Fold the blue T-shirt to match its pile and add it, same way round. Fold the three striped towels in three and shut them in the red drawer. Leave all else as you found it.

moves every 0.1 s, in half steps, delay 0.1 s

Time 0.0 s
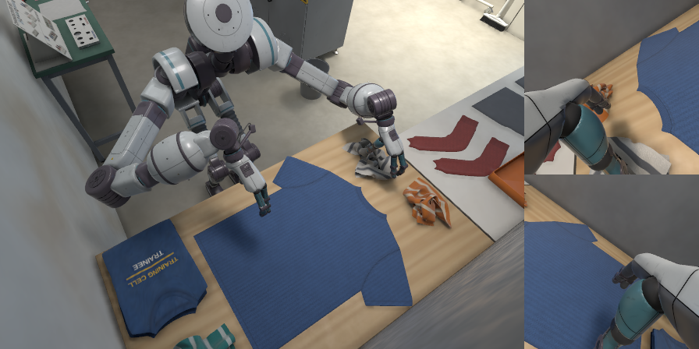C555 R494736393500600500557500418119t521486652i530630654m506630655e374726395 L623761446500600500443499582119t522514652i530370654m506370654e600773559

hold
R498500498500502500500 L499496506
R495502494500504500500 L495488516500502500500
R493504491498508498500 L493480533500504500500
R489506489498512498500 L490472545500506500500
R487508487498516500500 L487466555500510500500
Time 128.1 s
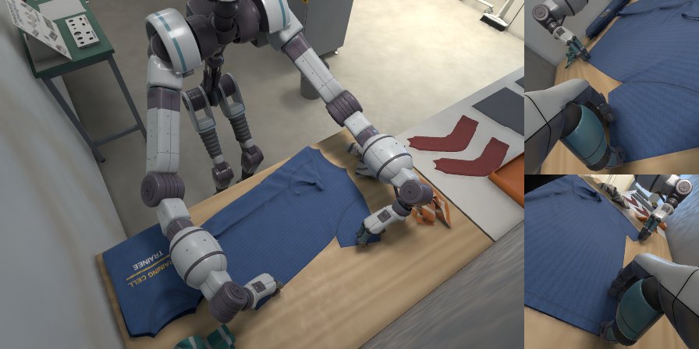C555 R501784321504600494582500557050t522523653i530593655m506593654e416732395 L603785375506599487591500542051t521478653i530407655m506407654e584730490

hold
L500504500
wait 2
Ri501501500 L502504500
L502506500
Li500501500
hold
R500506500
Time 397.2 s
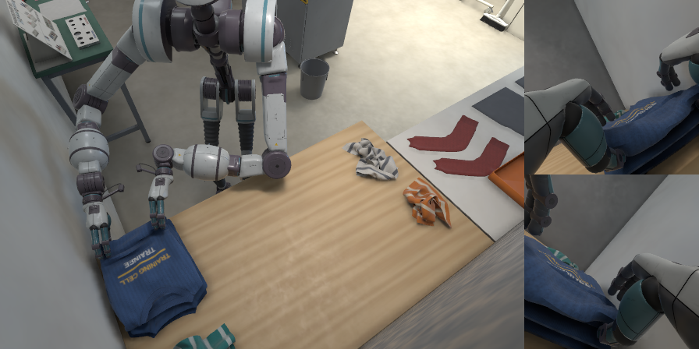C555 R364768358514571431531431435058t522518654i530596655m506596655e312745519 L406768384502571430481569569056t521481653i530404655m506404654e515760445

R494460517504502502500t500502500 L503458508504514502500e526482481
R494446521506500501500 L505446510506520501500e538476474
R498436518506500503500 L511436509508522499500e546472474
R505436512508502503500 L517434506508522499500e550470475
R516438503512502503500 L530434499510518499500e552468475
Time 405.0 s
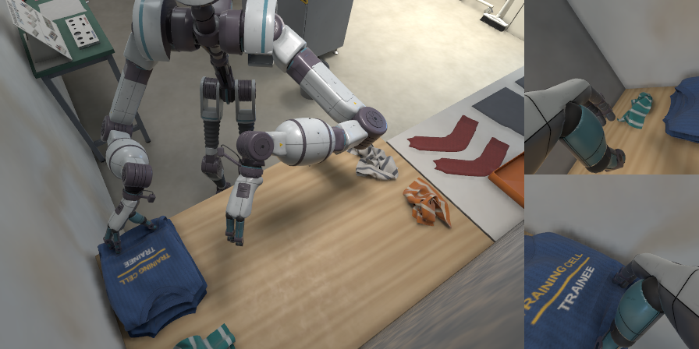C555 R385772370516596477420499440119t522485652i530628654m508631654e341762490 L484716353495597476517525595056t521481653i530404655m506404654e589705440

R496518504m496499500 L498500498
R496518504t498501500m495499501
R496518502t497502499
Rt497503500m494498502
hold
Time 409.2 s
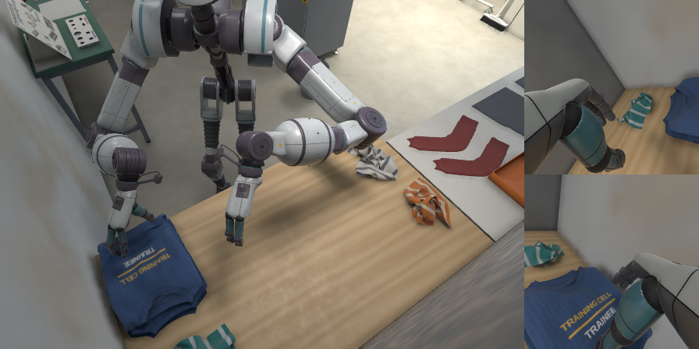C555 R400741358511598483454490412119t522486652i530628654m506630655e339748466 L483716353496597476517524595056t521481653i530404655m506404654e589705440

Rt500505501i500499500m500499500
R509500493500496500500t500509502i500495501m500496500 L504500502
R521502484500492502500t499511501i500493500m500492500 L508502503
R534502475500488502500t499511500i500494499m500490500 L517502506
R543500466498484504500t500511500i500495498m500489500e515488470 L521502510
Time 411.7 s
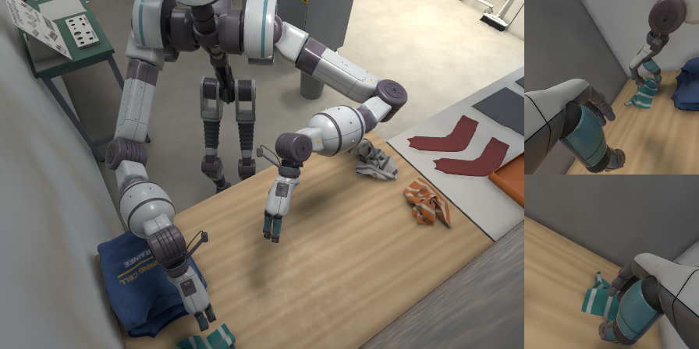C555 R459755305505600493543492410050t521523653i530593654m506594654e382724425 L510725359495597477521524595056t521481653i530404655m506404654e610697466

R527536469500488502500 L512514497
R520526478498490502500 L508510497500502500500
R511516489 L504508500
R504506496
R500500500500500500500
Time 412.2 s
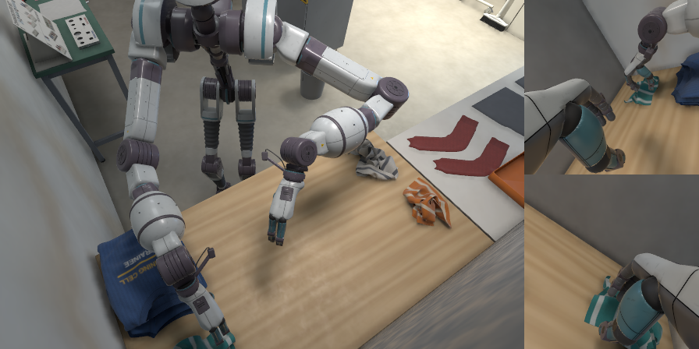C555 R466763298504600494553493415050t521523653i530593654m506594654e393719421 L513729358495597477522524595056t521481653i530404655m506404654e611696468

hold
hold
R502506498
R502514496
R502522496502498502500
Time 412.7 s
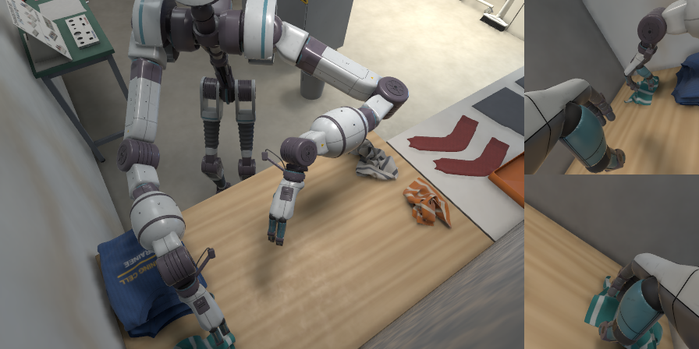C555 R466764298504600494553493415050t521523653i530593654m506594654e394719421 L513729358495597477522524595056t521481653i530404655m506404654e611696468

R504530496504498504500
R505534493504498504500
R505540491504498502500
R505538491504498502500e523482492
R503536494504498504500e517474490
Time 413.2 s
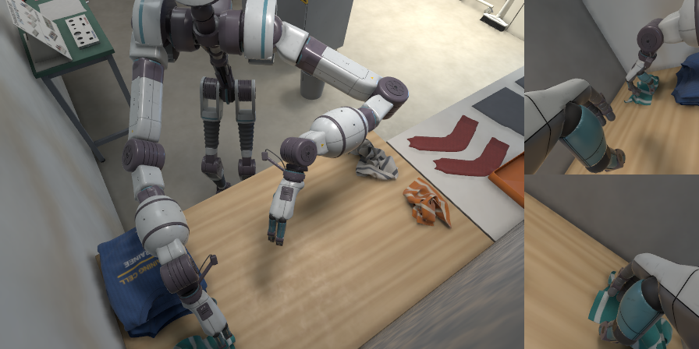C555 R467772296502600498554497416050t521523653i530593654m506594654e400717420 L513729358495597477522524595056t521481653i530404655m506404654e611696468

R502526496e513476491
R502520498502498502500e511484493
R500512498e506492495
Re502500498
hold
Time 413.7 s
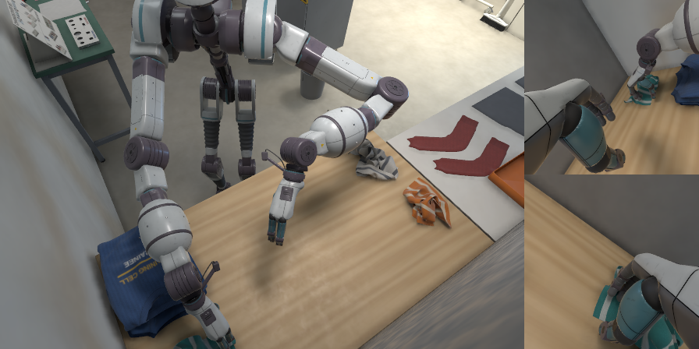C555 R467778295500600500556500417050t521523653i530593654m506594654e404713418 L513729358495597477522524595056t521481653i530404655m506404654e611696468

hold
hold
hold
R500504500
R500508500e500496498
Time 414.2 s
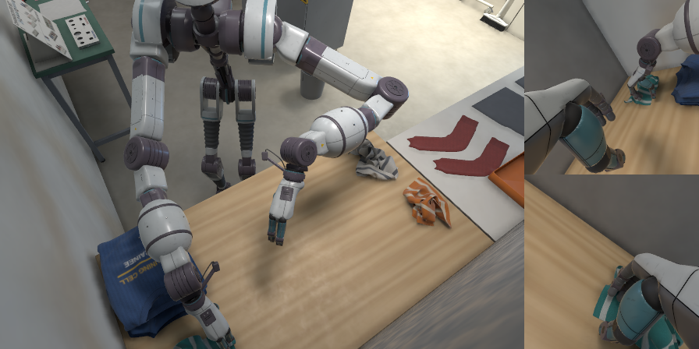C555 R467779295500600500556500417050t521523653i530593654m506594654e404712418 L513729358495597477522524595056t521481653i530404655m506404654e611696468

R500514500e500494498
R500518498e502494498
R500524500e504496500 L500500500
R500522500e504498500
R500514500e504496500
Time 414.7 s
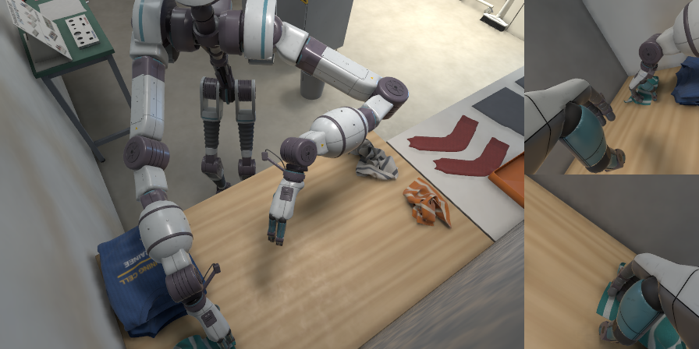C555 R467783295500600500556500417050t521523653i530593654m506594654e404711417 L513729358495597477522524595056t521481653i530404655m506404654e611696468

R500512500e502496500
Re500496500
R500502500
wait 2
R500504500
R500506500
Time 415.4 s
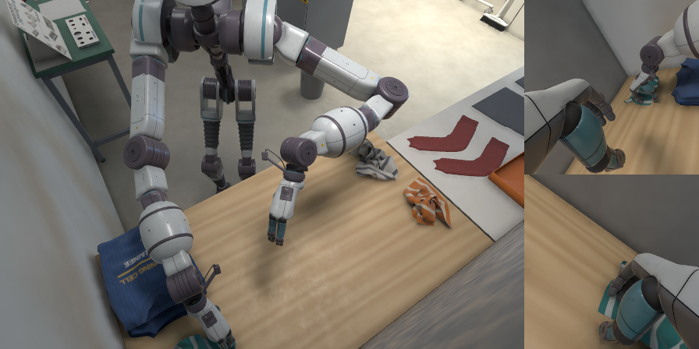C555 R467785295500600500556500417050t521523653i530593654m506593654e405711417 L513729358495597477522524595056t521481653i530404655m506404654e611696468

R500506500500500500500
Ri501500501
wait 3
Rt500502500i500497500m500498500
Rt500505500i500494500m500495500
hold
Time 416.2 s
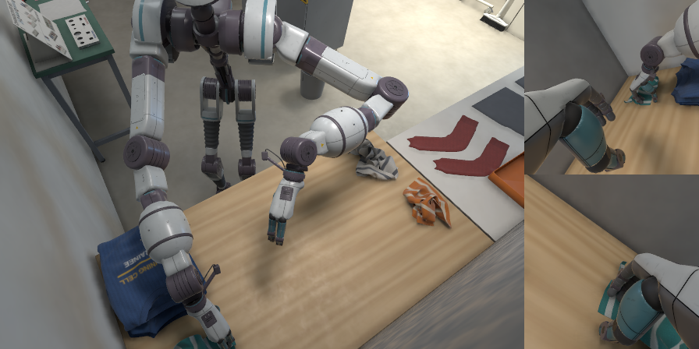C555 R467785295500600500556499417049t521523653i530592655m506593654e405711417 L513729358495597477522524595056t521481653i530404655m506404654e611696468

Rt500505500i500494500m500495500
Rt500504500i500493500m500495500
Rt500504500i500493500m500495500
Rt500504500i500493499m500495500
Rt500504500i500493499m500495500
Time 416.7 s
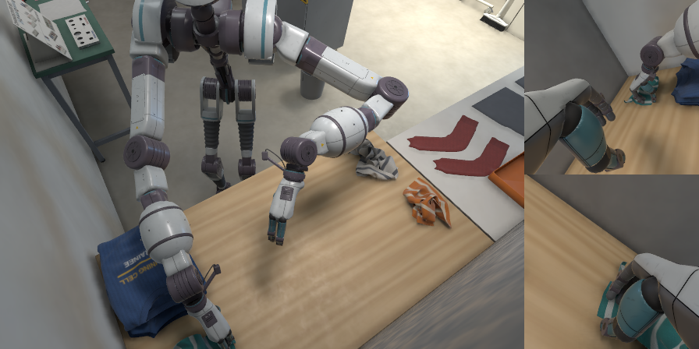C555 R468785295501600499556499417034t521530653i530584655m506585654e405711417 L513729358495597477522524595056t521481653i530404655m506404654e611696468

Rt500505500i500494500m500495500
Rt500505500i500496500m500495500
Rt500506500i500495500m500495500
Rt500505500i500494500m500495500
R498508500t500506500m500495500
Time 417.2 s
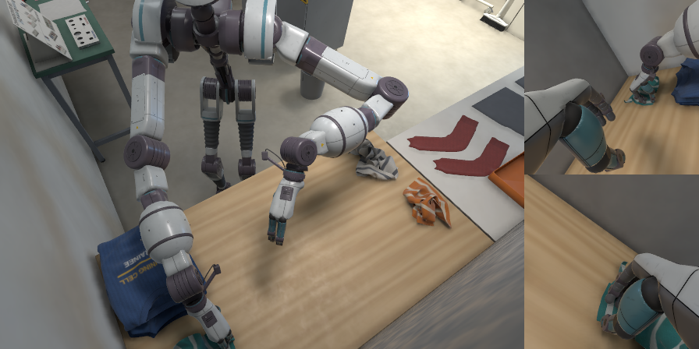C555 R468785295500600500556500417021t522535654i530576655m506577654e405711417 L513728358495597477522524595056t521481653i530404655m506404654e611696468

Rt500507500i500494500m500495500
Rt500507500i500494500m500495500
Rt500507499i500494499m500495500
Rt500509499i500493499m500495500
Rt500508499i500493499m500495500
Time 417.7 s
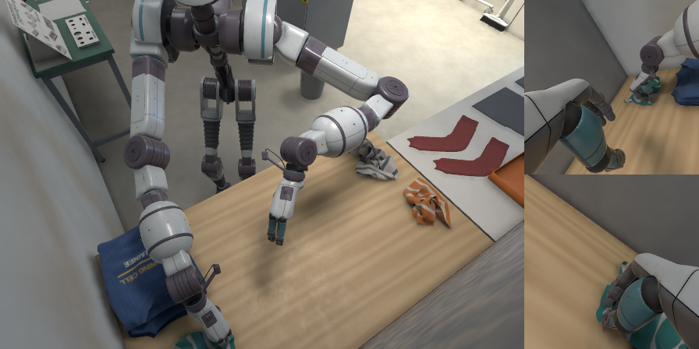C555 R467785295500600500556500417007t522541654i530568655m506569655e405711417 L513728358495597477522524595056t521481653i530404655m506404654e611696468

Rm500495500
Rt500507499m500495499
Rt500507500m500496500
Rt500508499
Rt500509499
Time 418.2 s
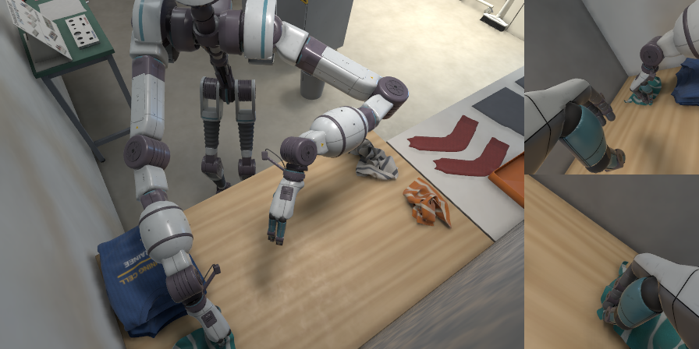C555 R467785295500600500556500417000t522546654i530562655m506563655e405711417 L513728358495597477522524595056t521481653i530404655m506404654e611696468

Rt501515495i499493497m500496497
Rt502525491i499486495m500493496
Rt503533485i498480491m501490494
Rt504532486m501490495
hold
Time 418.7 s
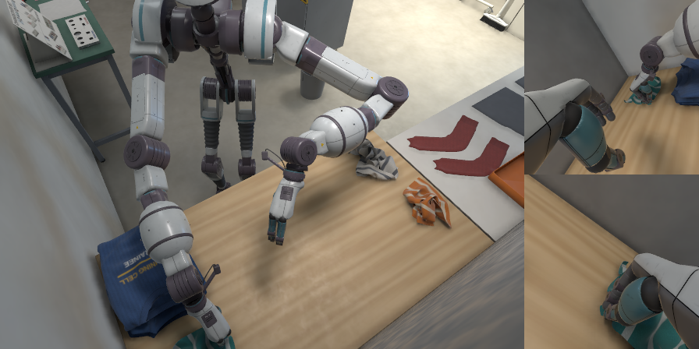C555 R467785295500600500556500417000t521550654i531561654m505561654e405711417 L513728358495597477522524595056t521481653i530404655m506404654e611696468

hold
hold
hold
hold
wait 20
R500502500e494492499
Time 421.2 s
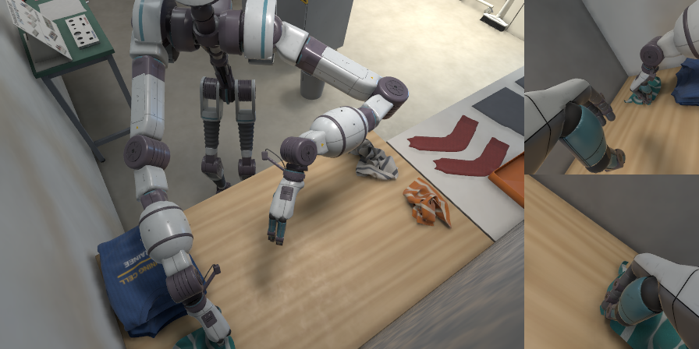C555 R467785295500600500556500417000t521552654i533561654m505559654e405711417 L513728358495597477522524595056t521481653i530404655m506404654e611696468

R500498500e490488497
R502488500e486488495
R502482504e482490496
R502476504t504528488
R502474504
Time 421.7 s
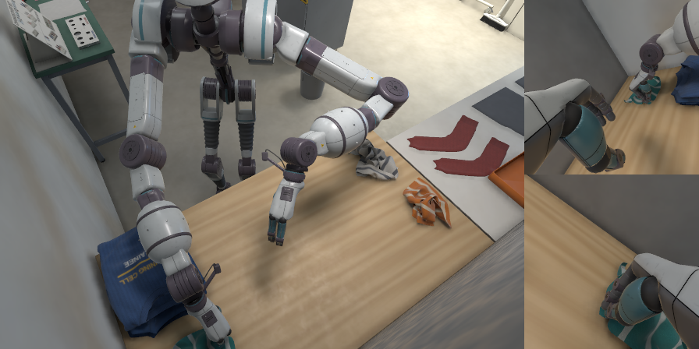C555 R468783295500600500556500417000t521553653i533561655m506556652e402708416 L513729358495597477522524595056t521481653i530404655m506404654e611696468

R500476504
R502478502
R502482500
R502488502t500498500i497502500m500508502
Ri497503500
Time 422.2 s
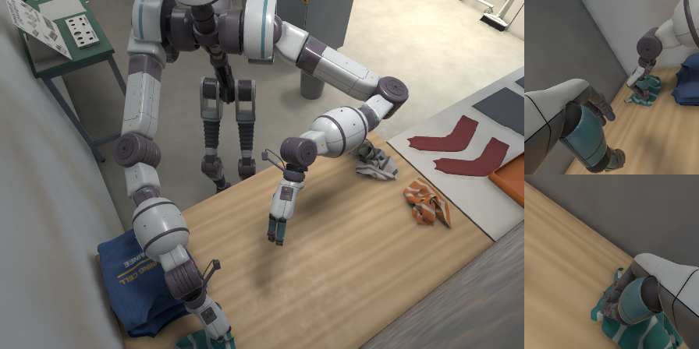C555 R468777296500600500556500417000t521554653i533561655m506556652e398707415 L513728358495597477522524595056t521481653i530404655m506404654e611696468

Rm500507502
Rt501507498i499495498m500502501
R500500500t502513496i499491497m500498499
Rt502508498i500495498m500499500
Rt502501499i500499499m500501500
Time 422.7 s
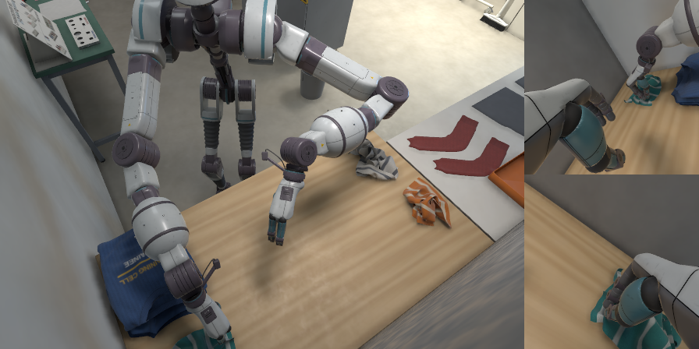C555 R468776296500600500556500417000t520553653i530564655m506563654e398706415 L513729358495597477522524595056t521481653i530404655m506404654e611696468

Rt502500500
Ri500499500
Rt501503499i500498499m500499500
R500502498t501498500i500503501m500504501
R502502496500502500500t501483501i500510500m500517502
R504500496t501471501i501526501m499533503
R503500494498504500500t501473500i500525500m500523500
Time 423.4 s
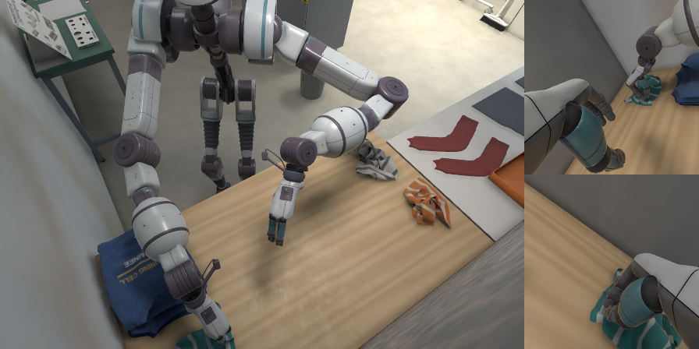C555 R468776296500600500556500417000t520550653i530567655m506566654e399706415 L513729358495597477522524595056t521481653i530404655m506404654e611696468

R505502491498504500500t500481499i499519499m500513498
R505502491500504498500i499511499m501506498
R505502491500506498500t500497500i499505500
R503502492498506500500e508490495
R505502491498506500500m500501500e510486495
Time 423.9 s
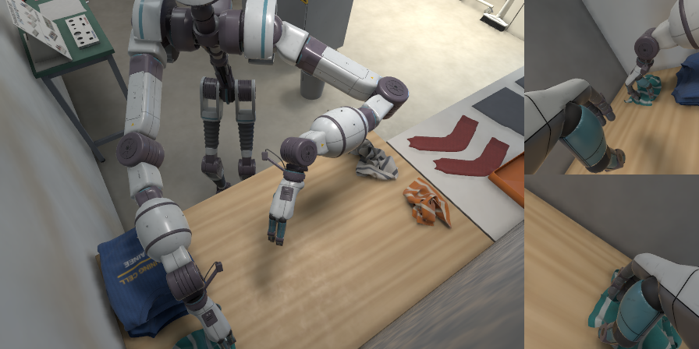C555 R469776294501600500552499415058t521519653i530597655m506596655e402705415 L513729358495597477522524595056t521481653i530404655m506404654e611696468

R503502490e514486495
R505502489498504500500e516488497
R505502489498506500500e514490497
R503500492e514490497
R503504494500504498500e514490497
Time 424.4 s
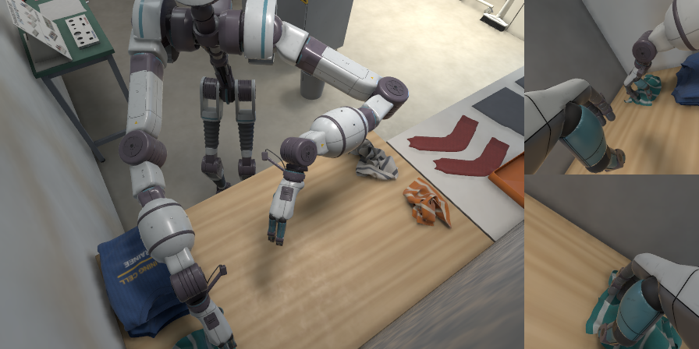C555 R470777291501600498548498412058t521519653i529597655m506597655e405702414 L513728358495597477522524595056t521481653i530404655m506404654e611696468

R503500492500504498500
R503500494500504500500
hold
hold
hold
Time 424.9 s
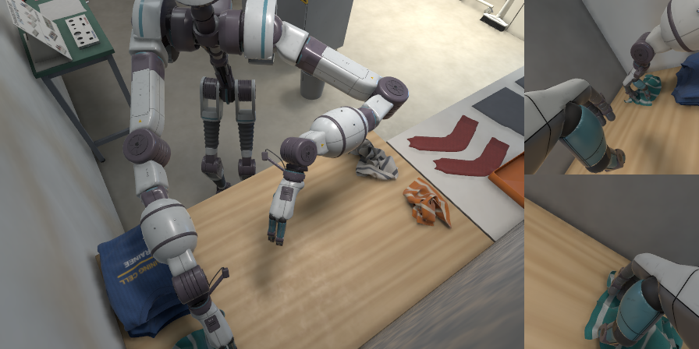C555 R471777290501600498545498411058t521519653i529597655m506597655e409700413 L513729358495597477522524595056t521481653i530404655m506404654e611696468

hold
R500504500
R500508500
R500514500
R500516500
R500520500
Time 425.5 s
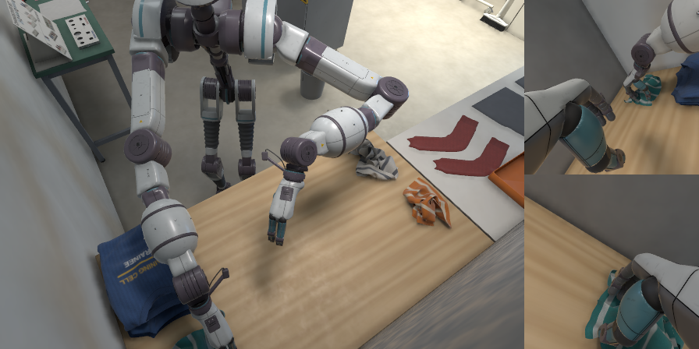C555 R471779290501600498545498411058t521519653i529597655m506597655e410701414 L513729358495597477522524595056t521481653i530404655m506404654e611696468

R502522500
R500522500
R500518500
R500514500
R500510500
